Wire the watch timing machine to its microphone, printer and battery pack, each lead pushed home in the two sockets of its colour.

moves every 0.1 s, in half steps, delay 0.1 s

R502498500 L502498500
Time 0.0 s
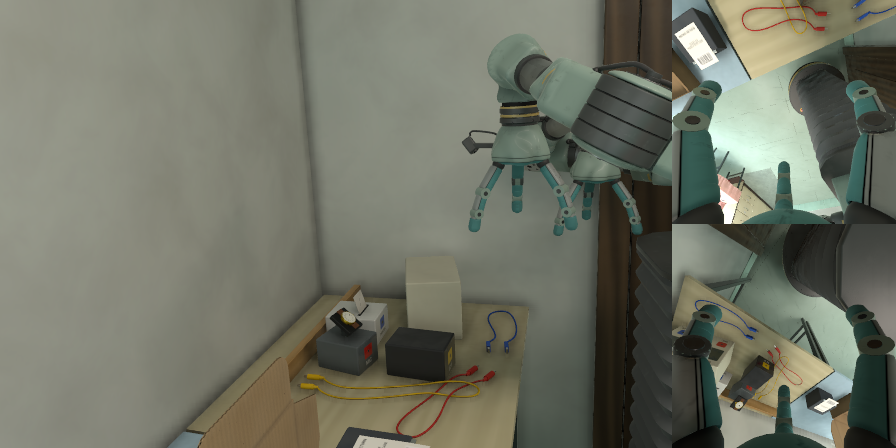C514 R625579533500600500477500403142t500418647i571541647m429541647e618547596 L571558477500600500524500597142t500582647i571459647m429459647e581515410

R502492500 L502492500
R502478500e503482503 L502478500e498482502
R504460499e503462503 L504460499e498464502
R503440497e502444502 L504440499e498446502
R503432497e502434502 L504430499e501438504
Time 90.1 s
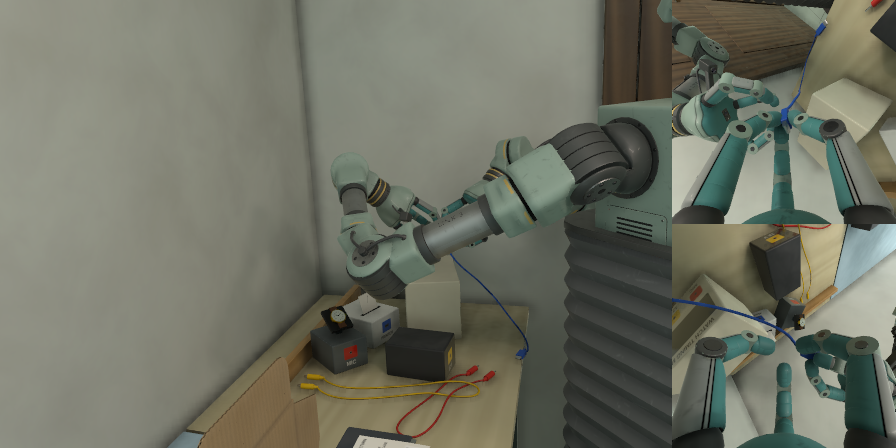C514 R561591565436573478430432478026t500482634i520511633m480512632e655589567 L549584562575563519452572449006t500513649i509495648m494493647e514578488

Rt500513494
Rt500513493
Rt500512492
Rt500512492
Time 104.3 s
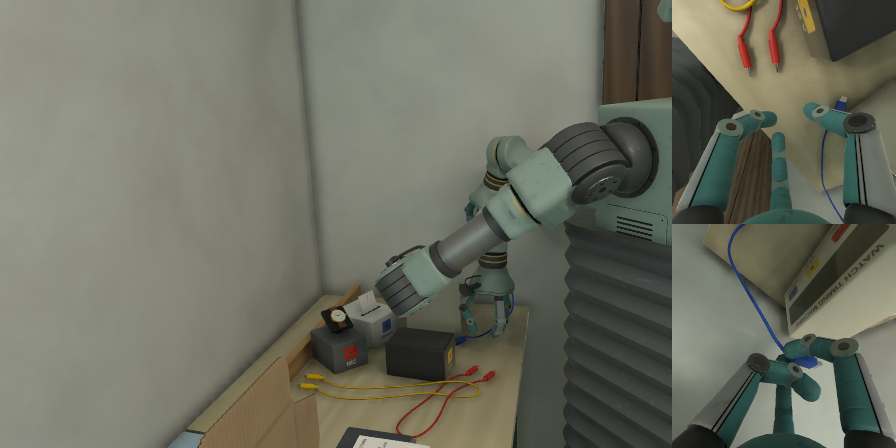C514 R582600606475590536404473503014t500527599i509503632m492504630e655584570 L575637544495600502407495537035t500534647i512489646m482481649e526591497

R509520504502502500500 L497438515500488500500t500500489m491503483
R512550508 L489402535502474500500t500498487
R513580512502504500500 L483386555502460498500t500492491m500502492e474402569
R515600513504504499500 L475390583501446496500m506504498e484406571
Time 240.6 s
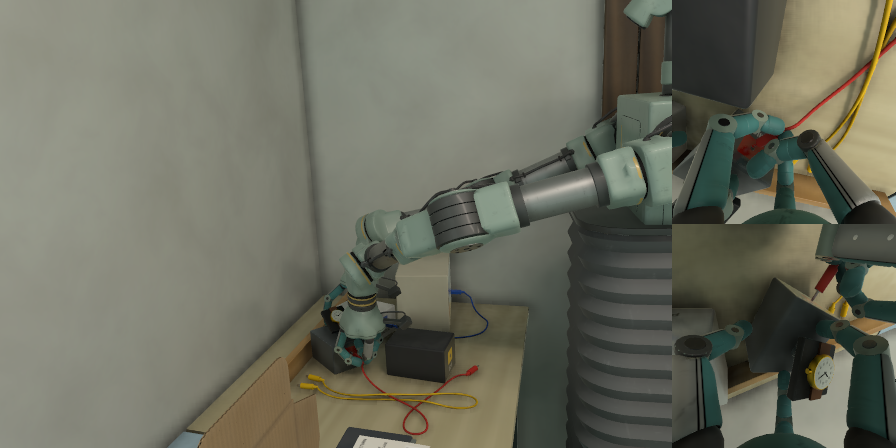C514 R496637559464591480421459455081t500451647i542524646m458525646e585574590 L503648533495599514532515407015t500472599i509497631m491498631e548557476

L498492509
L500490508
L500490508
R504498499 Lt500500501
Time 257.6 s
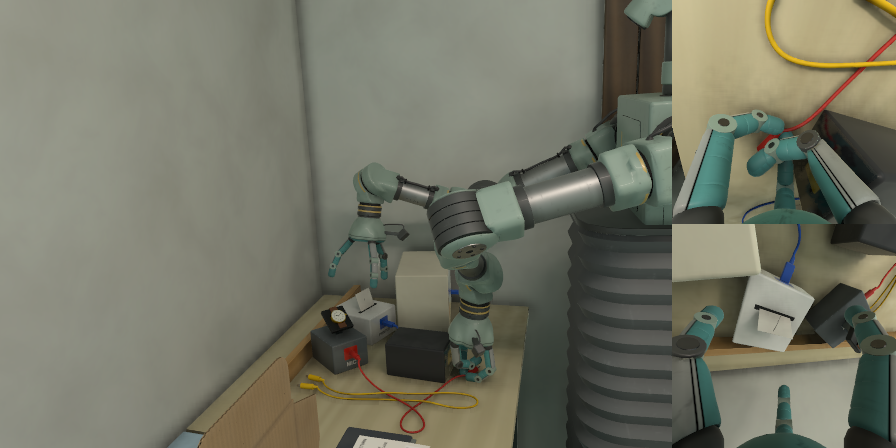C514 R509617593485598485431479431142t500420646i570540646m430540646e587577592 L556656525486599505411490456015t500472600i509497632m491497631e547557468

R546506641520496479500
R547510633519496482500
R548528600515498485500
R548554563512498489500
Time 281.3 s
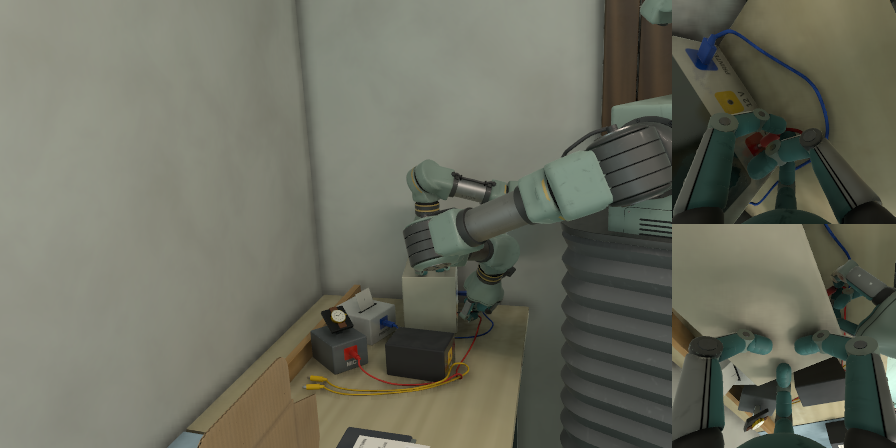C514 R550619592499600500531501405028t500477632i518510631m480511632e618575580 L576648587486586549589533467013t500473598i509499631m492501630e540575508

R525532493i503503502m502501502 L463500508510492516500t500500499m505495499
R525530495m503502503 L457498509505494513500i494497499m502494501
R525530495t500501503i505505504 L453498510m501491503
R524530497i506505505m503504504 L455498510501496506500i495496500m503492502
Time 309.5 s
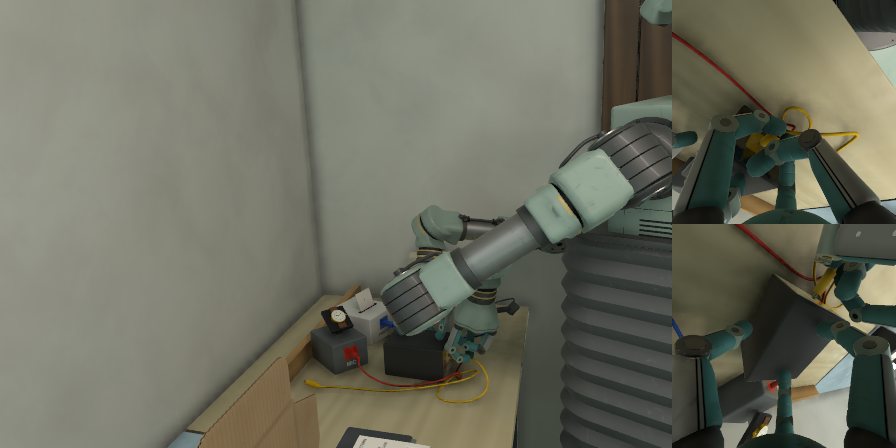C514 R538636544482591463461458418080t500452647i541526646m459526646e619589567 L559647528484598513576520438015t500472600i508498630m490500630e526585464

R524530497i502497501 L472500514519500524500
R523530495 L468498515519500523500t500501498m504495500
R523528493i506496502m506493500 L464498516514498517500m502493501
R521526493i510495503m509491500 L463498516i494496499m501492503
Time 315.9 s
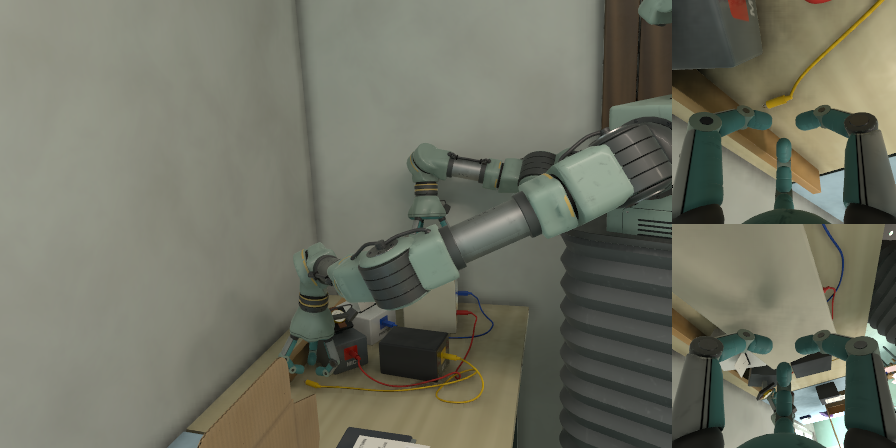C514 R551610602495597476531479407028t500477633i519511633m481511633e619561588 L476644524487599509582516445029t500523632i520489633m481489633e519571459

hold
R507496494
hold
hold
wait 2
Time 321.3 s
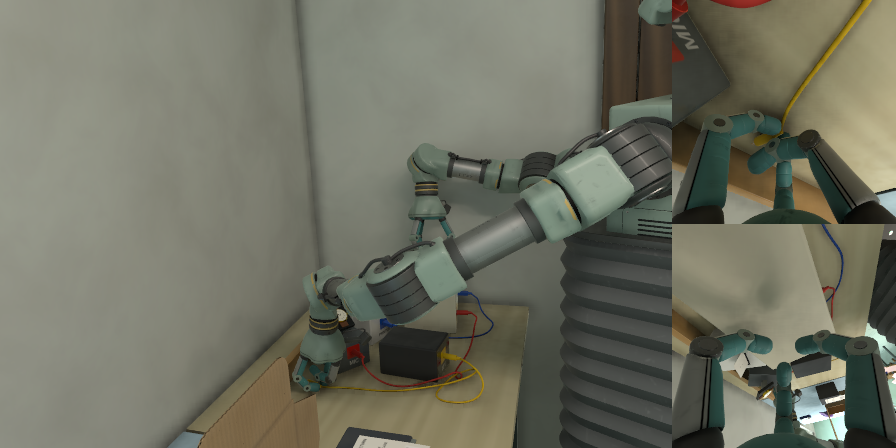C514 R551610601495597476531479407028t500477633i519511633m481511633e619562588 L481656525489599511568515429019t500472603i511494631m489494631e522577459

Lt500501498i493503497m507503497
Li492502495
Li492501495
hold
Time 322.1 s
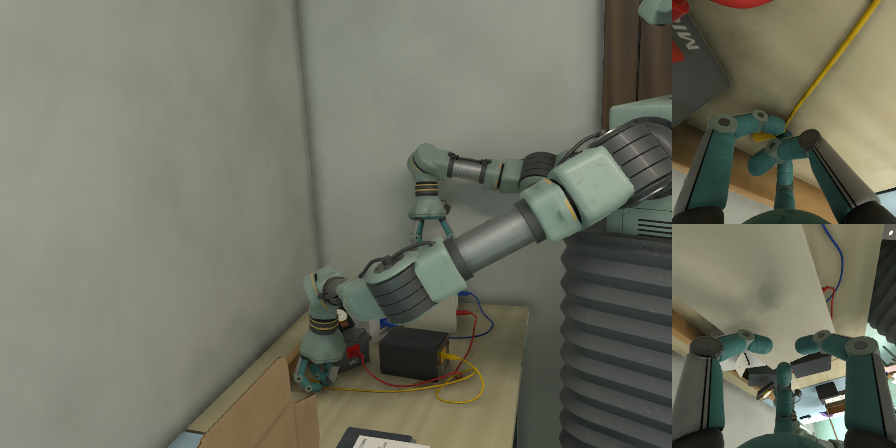C514 R551610601495597476531479407028t500477633i519511633m481511633e619562588 L481656525489599511568515429015t500472601i509497631m491497631e522577459

L517434482500498500500
L541416471502496500500
L573414458502492500500
L604422449504488499500
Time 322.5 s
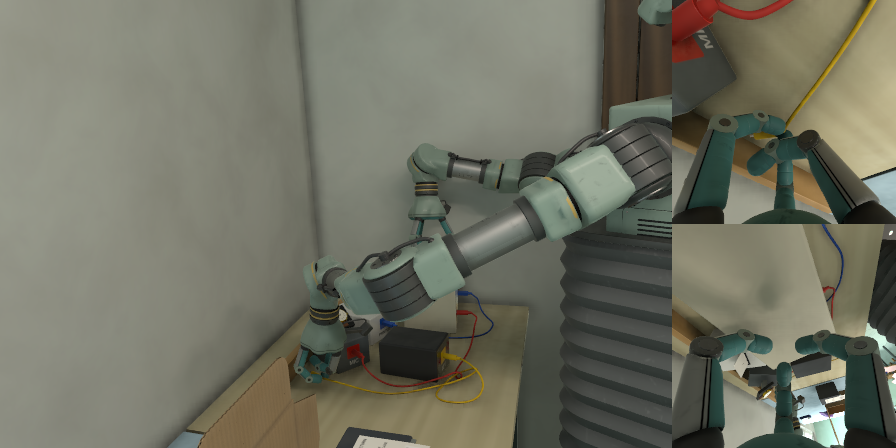C514 R551610601495597476531479407028t500477633i519511633m481511633e619562588 L482650523489599511569516429015t500472601i508497631m491497632e520574454

L626434447504486499500
L639442450504484499500
L647448461503482497500
L652450476505480497500
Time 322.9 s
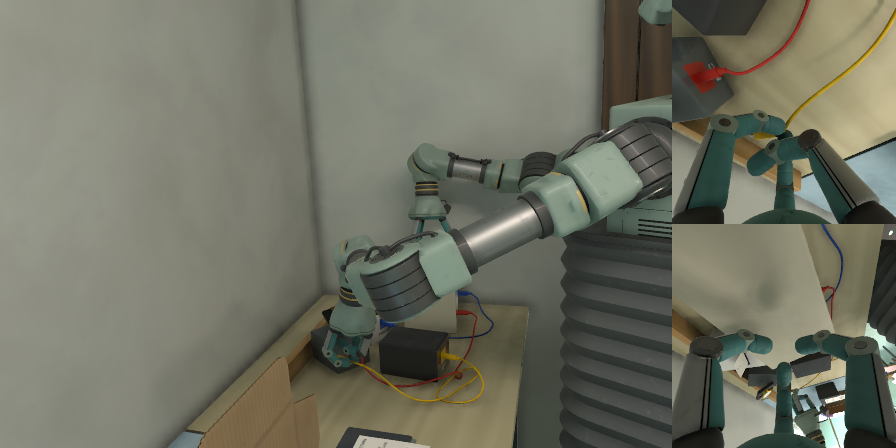C514 R551610601495597476531479407028t500477633i519511633m481511633e619562589 L497638516488598513573517434015t500472601i508497631m491497632e519568438

L654456492505480497500
L655460510507478496500
L653466529508478498500
L649472546508476498500
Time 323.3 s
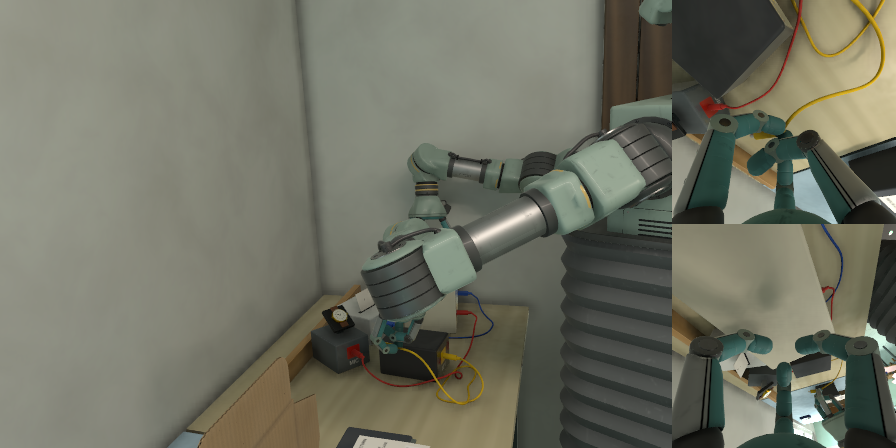C514 R551610601495597476531479407028t500477633i519511633m481511633e619562588 L524630512487598515580519444015t500472601i508497631m491497632e519566435

L643480566508476498500
L633490580507476496500
L628496593507476496500
L620502601507476496500
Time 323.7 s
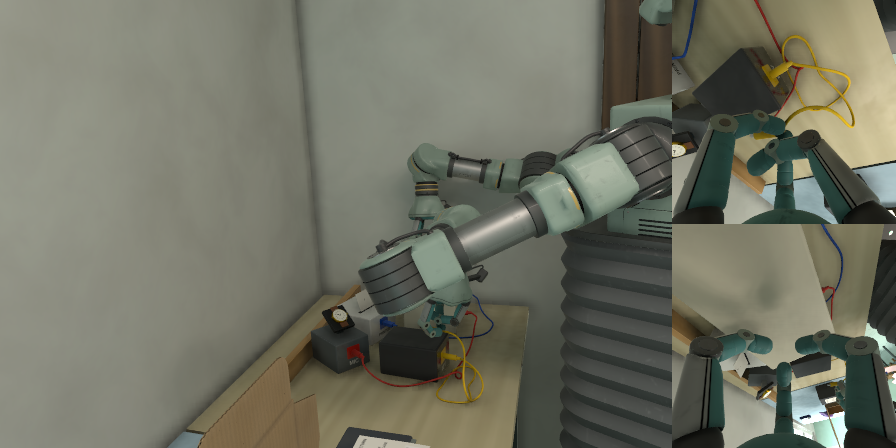C514 R551610601495597476531479407028t500477633i519511633m481511633e619562588 L544627520486598517586520454015t500472601i508497631m491497632e519571451

L611504611508476498500
L601504620508476498500
L589504630508478498500
L576504637507480496500
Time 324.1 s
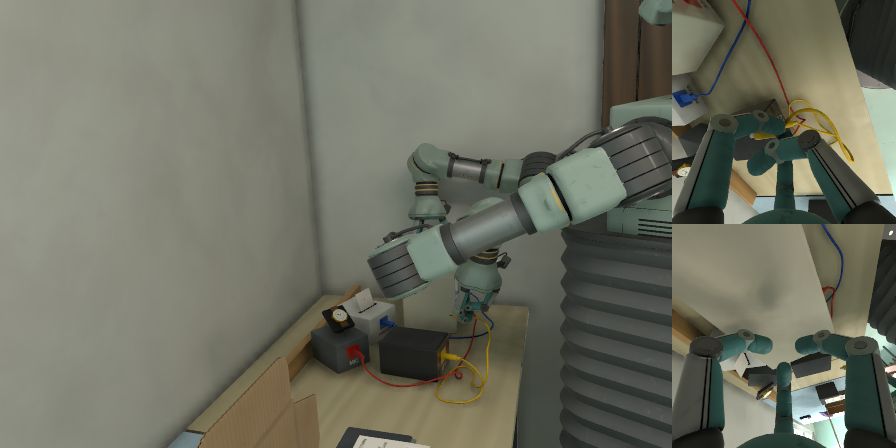C514 R551610601495597476531479407028t500477633i519511633m481511633e619562588 L564628539485597519592521468015t500472601i508497631m491497632e524575478

L565506642507480496500e576518625
L559506643507482496500e583520613
R505496497 L552508640508484498500e587522602
L545508636508486498500
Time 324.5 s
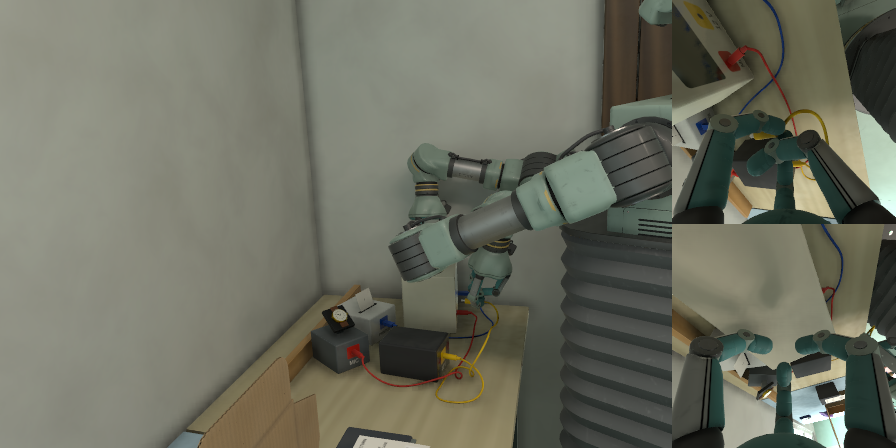C514 R551610602495597476531479407028t500477633i519511633m481511633e619562588 L575629562484597521596520479015t500472601i508497631m491497632e535577500

L534512624506488499500
L525518607506490499500
L515524583
L506530558
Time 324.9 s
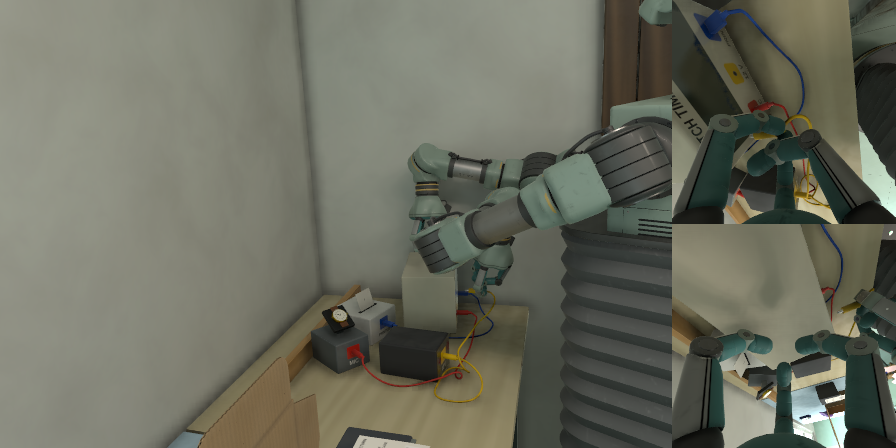C514 R551610602495597476531479407028t500477633i519511633m481511633e619562589 L581631583483596522597520487015t500472601i508497631m491497632e548578514

L501526535
L499518516
hold
hold
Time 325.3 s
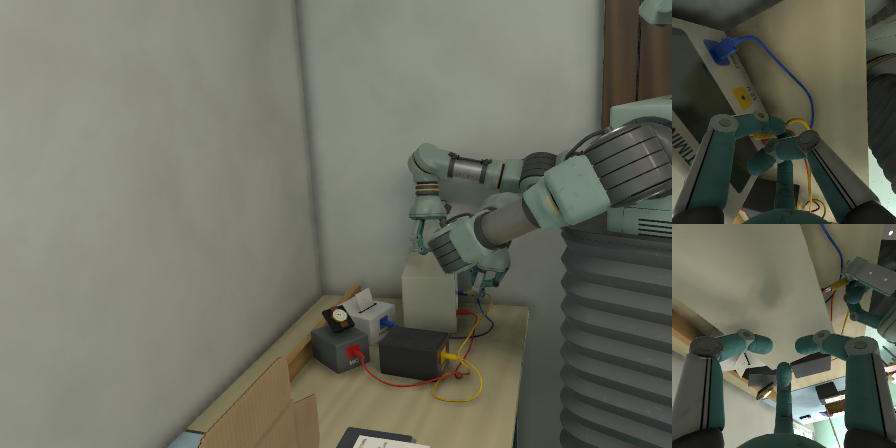C514 R551610602495597476531479407028t500477633i519511633m481511633e619562589 L582636591483596523597520489015t500472601i508497631m491497632e554581518

hold
hold
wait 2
L499496494
hold
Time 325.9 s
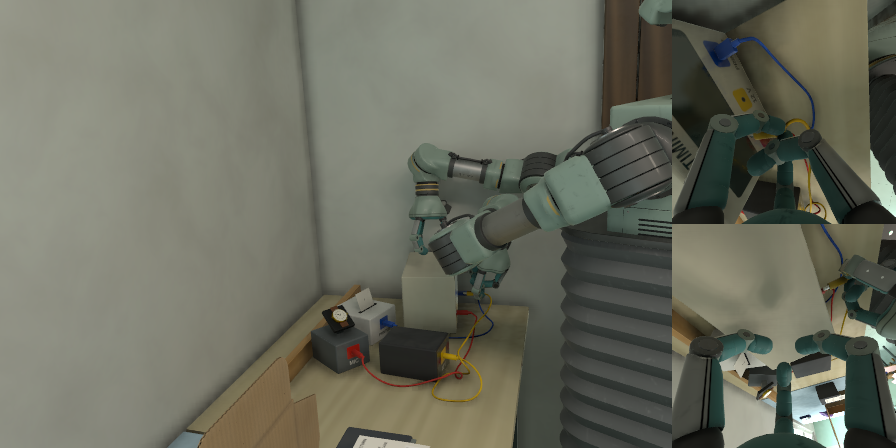C514 R551610602495597476531479407028t500477633i519511633m481511633e619562589 L582636591483596523597520488015t500472601i508497631m491497632e554581518

hold
hold
hold
R503504495 L509518523500496502500
R503512495 L518538545501492504500
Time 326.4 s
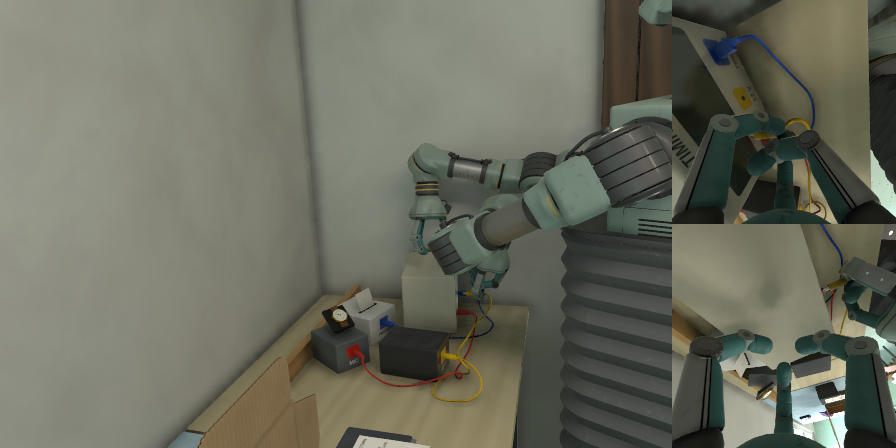C514 R551610602495597476531479407028t500477633i519511633m481511633e619562589 L582636591483596523597520488015t500472601i508497631m491497632e554581517

R503520495 L523554562501490506500
R503522495 L520556565502490508500
R503522495 L505544554
R501520496 L492528539
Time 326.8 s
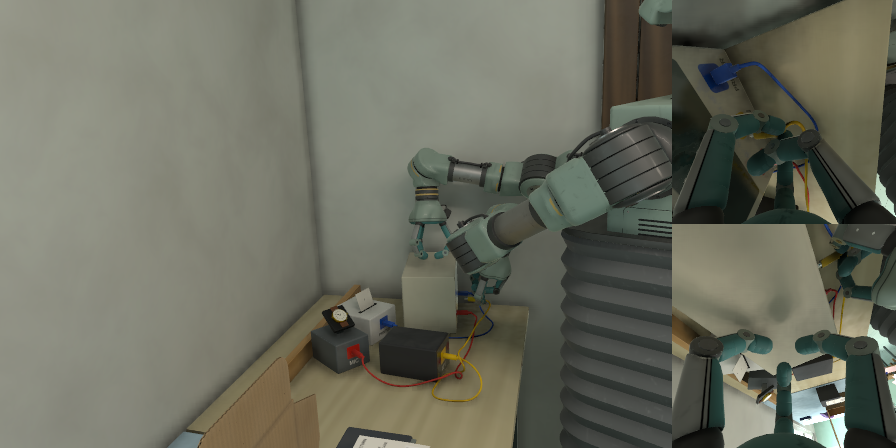C514 R551613602495597476531479407028t500477633i519511633m481511633e619563588 L584645600479595522597523494015t500472601i508497631m491497632e564583523

R501514494 L488512521
hold
Lt500501498
hold
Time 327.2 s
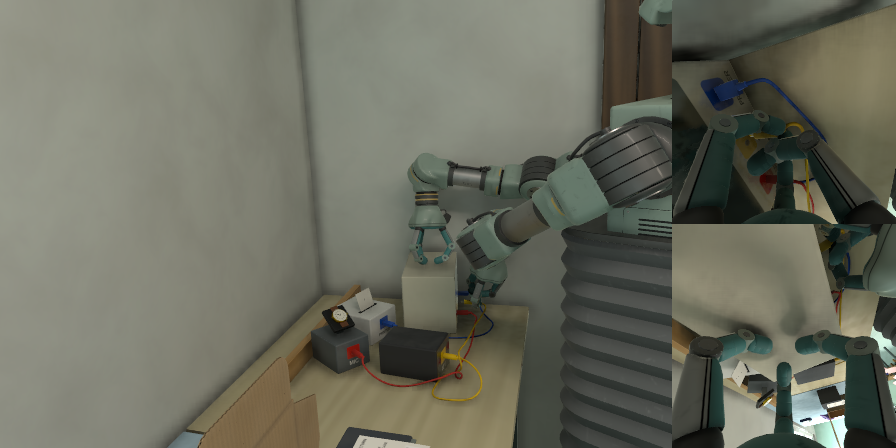C514 R550616601495597476531479407028t500477633i519511633m481511633e618564587 L583648605478595522597524494015t500472601i508497631m491497632e570582526

L502496498500500502500
Lt500501499
hold
hold
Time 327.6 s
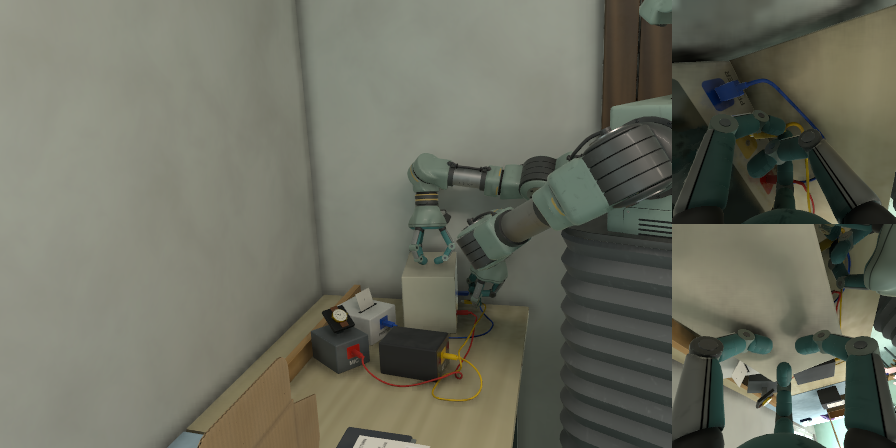C514 R550616601495597476531479407028t500477633i519511633m481511633e618564587 L583648605477595522597524494014t500473599i508497631m491497632e570582526

hold
R503496495
R503496493
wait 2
R503496495
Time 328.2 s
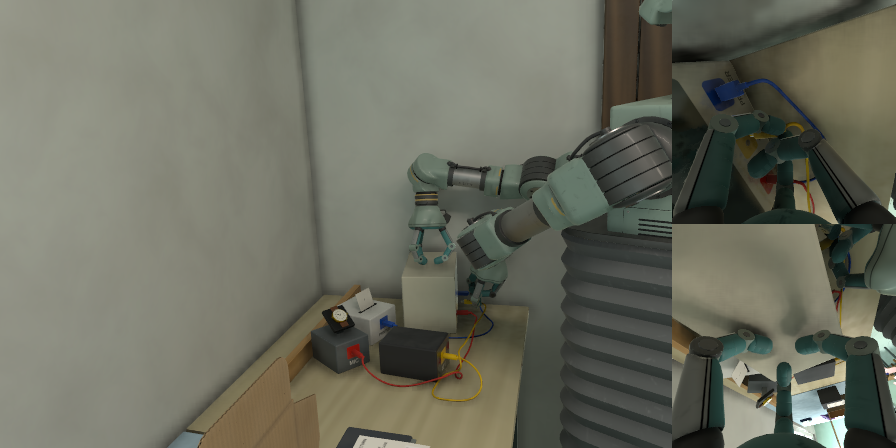C514 R550616601495597476531479407028t500477633i519511633m481511633e618564587 L583648605477595522597525494014t500473599i508497631m491497632e570582526

hold
hold
hold
hold
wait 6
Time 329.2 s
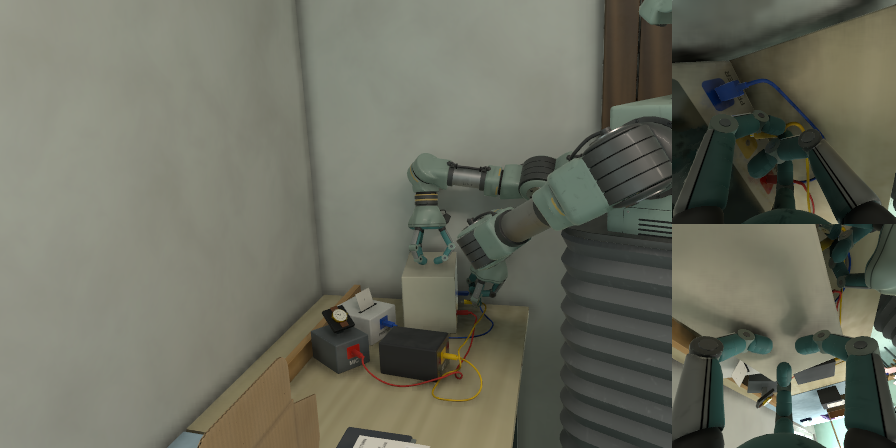C514 R550616601495597476531479407028t500477633i519511633m481511633e618564587 L583648605477595522597525494014t500473598i508497631m491497632e570582526

hold
hold
hold
hold
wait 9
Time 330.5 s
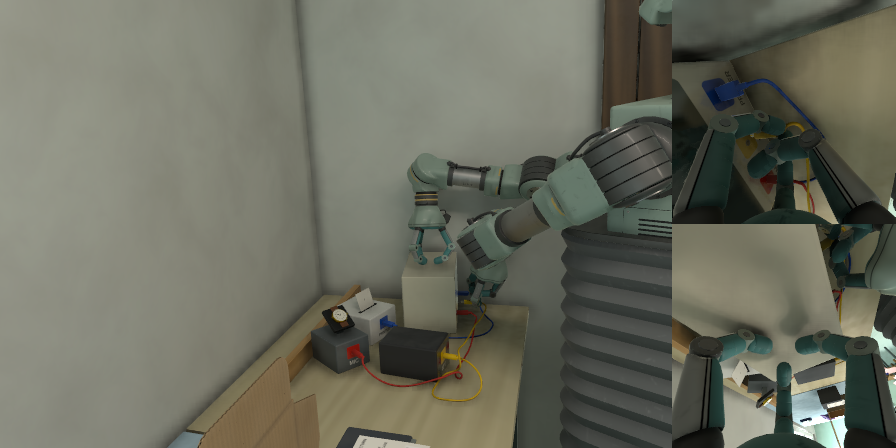C514 R550616601495597476531479407028t500477633i519511633m481511633e618564587 L583648605477595522597525494014t500473598i508497631m491497632e570582526

hold
hold
hold
hold
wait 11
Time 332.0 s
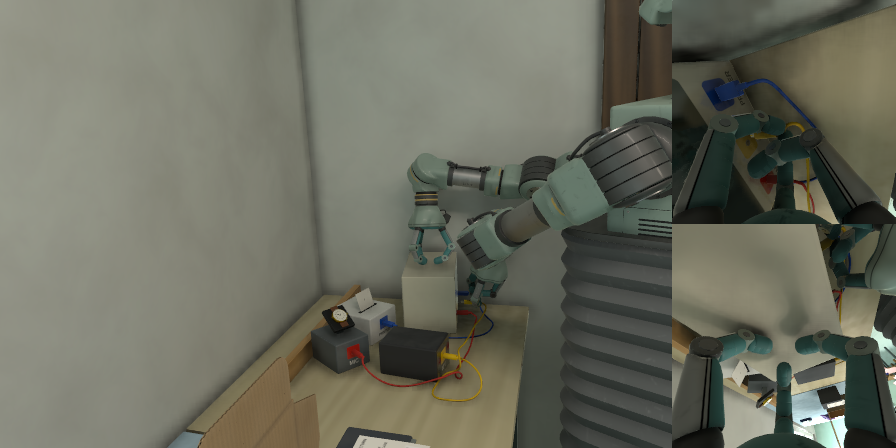C514 R550616601495597476531479407028t500477633i519511633m481511633e618564587 L583648605477595522597525494014t500473599i508497631m491497632e570582526

hold
hold
hold
hold
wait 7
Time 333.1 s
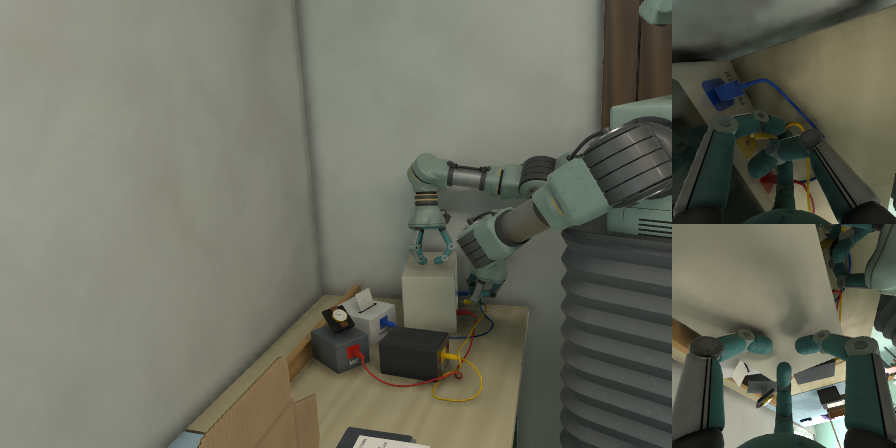C514 R550616601495597476531479407028t500477633i519511633m481511633e618564587 L583648605477595522597525494014t500473599i508497631m491497632e570582526

hold
hold
hold
hold
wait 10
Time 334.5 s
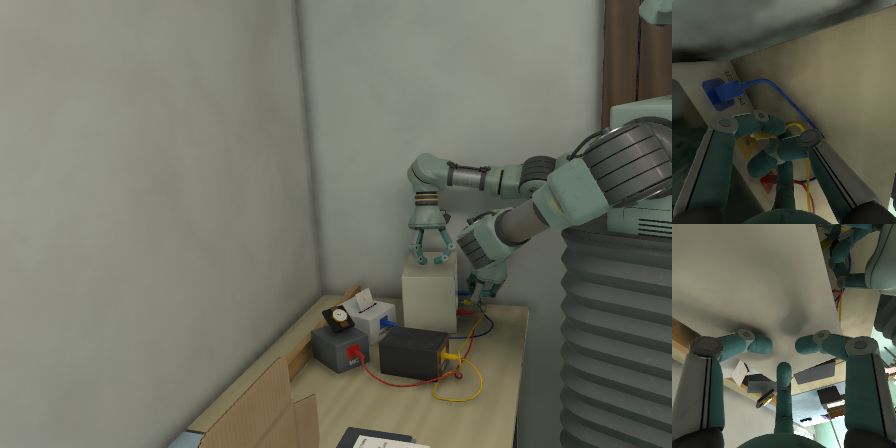C514 R550616601495597476531479407028t500477633i519511633m481511633e618564587 L583648605477595522597525494014t500473598i508497631m491497632e570582526

hold
hold
hold
hold
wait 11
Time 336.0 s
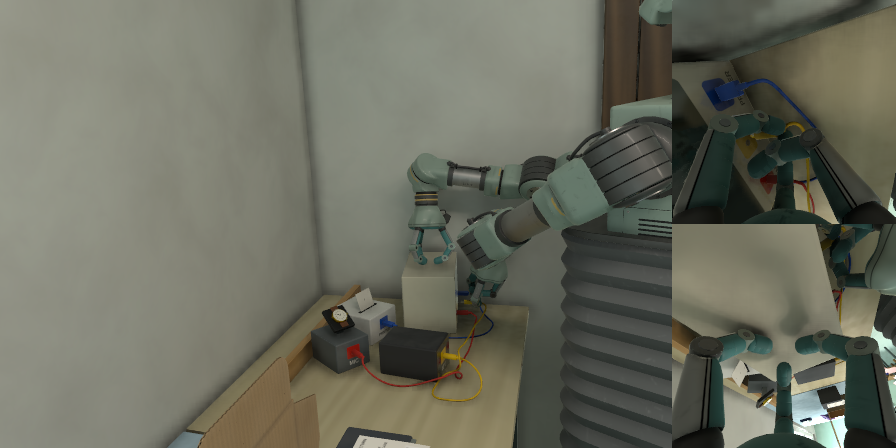C514 R550616601495597476531479407028t500477633i519511633m481511633e618564587 L583648605477595522597525494014t500473598i508497631m491497632e570582526

hold
hold
hold
hold
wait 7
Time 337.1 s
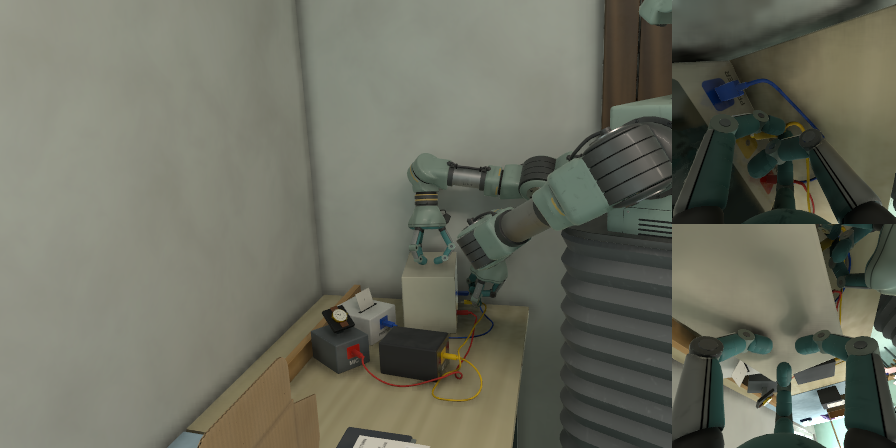C514 R550616601495597476531479407028t500477633i519511633m481511633e618564587 L583648605477595522597525494014t500473599i508497631m491497632e570582526

hold
hold
hold
hold
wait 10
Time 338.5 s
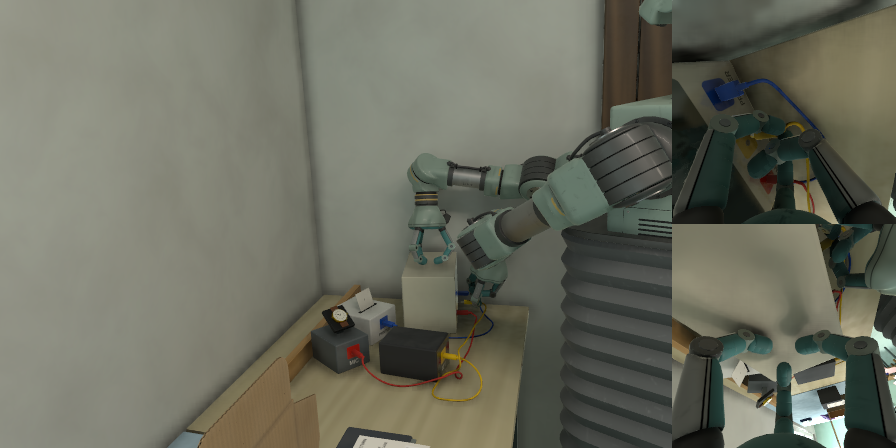C514 R550616601495597476531479407028t500477633i519511633m481511633e618564587 L583648605477595522597525494014t500473598i508497631m491497632e570582526

hold
hold
hold
hold
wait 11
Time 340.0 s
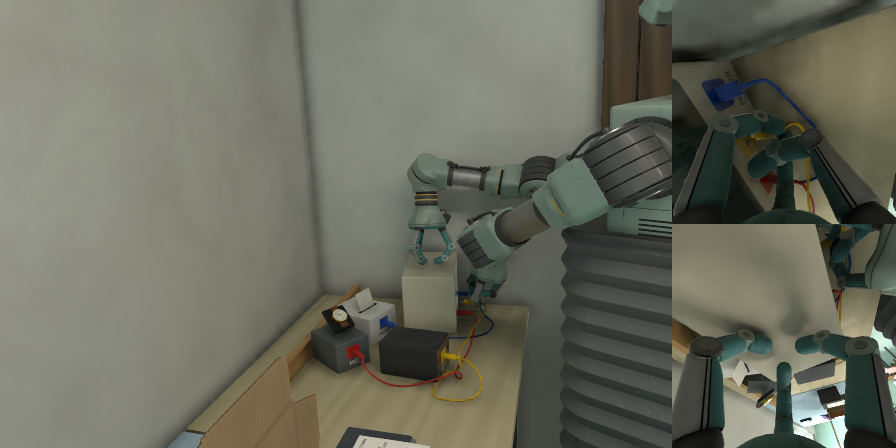C514 R550616601495597476531479407028t500477633i519511633m481511633e618564587 L583648605477595522597525494014t500473598i508497631m491497632e570582526

hold
hold
hold
hold
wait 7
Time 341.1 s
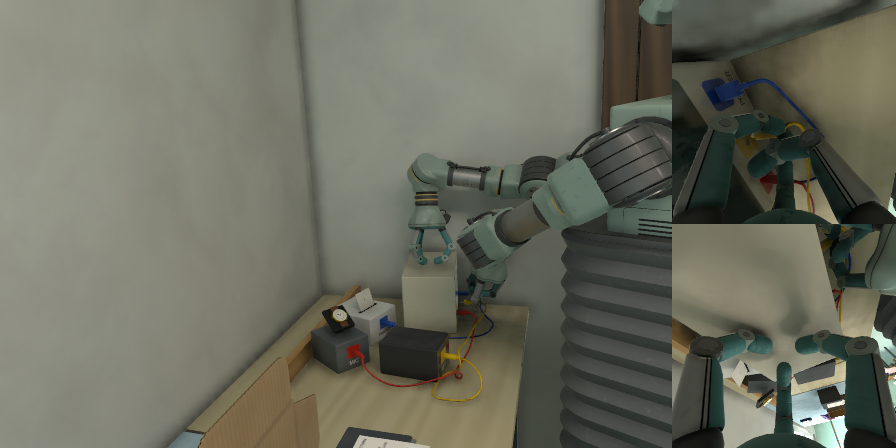C514 R550616601495597476531479407028t500477633i519511633m481511633e618564587 L583648605477595522597525494014t500473599i508497631m491497632e570582526

hold
hold
hold
hold
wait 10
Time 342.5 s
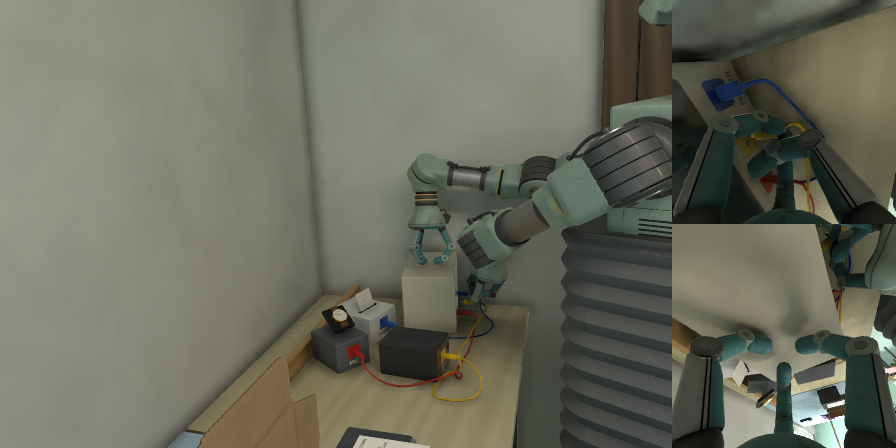C514 R550616601495597476531479407028t500477633i519511633m481511633e618564587 L583648605477595522597525494014t500473598i508497632m491497632e570582526

hold
hold
hold
hold
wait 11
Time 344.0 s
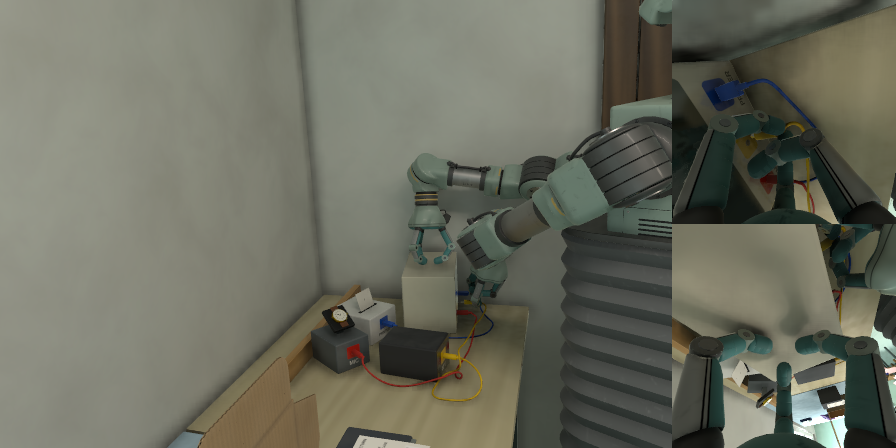C514 R550616601495597476531479407028t500477633i519511633m481511633e618564587 L583648605477595522597525494014t500473599i508497632m491497632e570582526

hold
hold
hold
hold
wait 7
